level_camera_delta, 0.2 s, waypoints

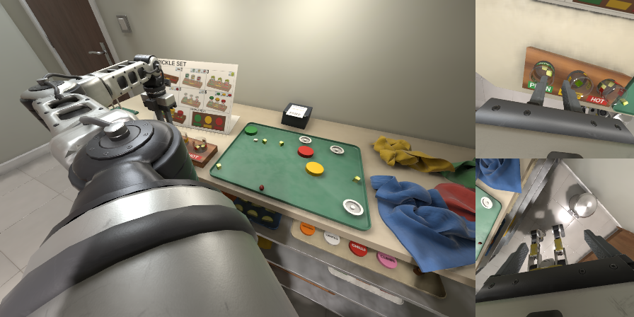R 367 123 -69, 0 100 0, 46 0 -89, 110. L -284 340 587, 0 100 0, 93 0 -38, 30. Base. Head 63 42. Camera 438, 0 67 75, 100 0 0

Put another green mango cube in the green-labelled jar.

R500500500 L558493501500486500504 B500500500 E499500
